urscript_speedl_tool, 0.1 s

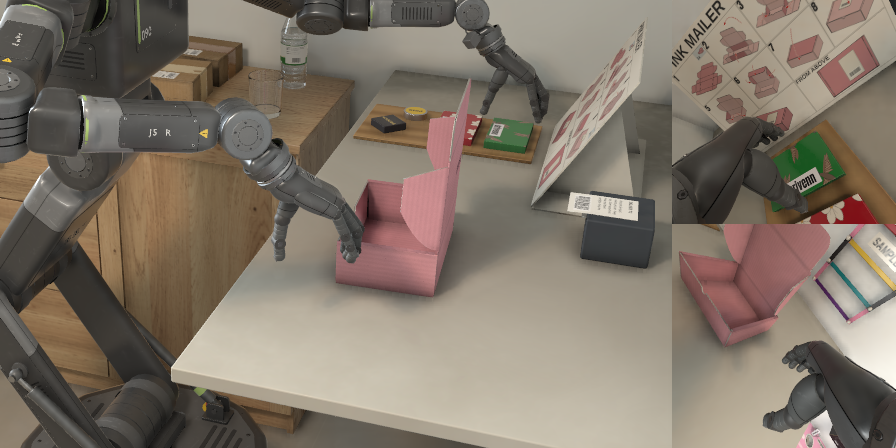R -6 708 1294, 0 100 0, 98 0 21, 80, tips 15 -1 124, 21 94 126, 4 94 126, -12 95 122, -28 95 107. L 390 770 2022, 0 100 0, -96 0 28, 96, tips 15 9 124, 21 -102 125, 4 -103 125, -13 -103 122, -27 -100 104. Base. Camera 1680, 2 46 89, 100 -4 0

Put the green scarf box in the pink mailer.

speedl(in_tool([0.000, 0.000, 0.000, 0.00, 0.00, 0.00]), a=5) # right
rq_move(45) # right
set_thumb([0.000, 0.000, 0.000]) # right
set_index([0.000, 0.000, 0.000]) # right
set_middle([0.000, 0.000, 0.000]) # right
set_ring([0.000, 0.000, 0.000]) # right
set_little([0.000, 0.000, 0.000]) # right
speedl(in_tool([-0.009, 0.001, 0.075, 0.00, 0.00, 0.00]), a=5) # left
rq_move(0) # left
set_thumb([0.000, -0.011, -0.004]) # left
set_index([0.000, 0.000, 0.000]) # left
set_middle([-0.001, 0.012, 0.000]) # left
set_ring([0.000, 0.000, 0.000]) # left
set_little([0.000, 0.000, 0.000]) # left
set_base([0.000, 0.000, 0.00])
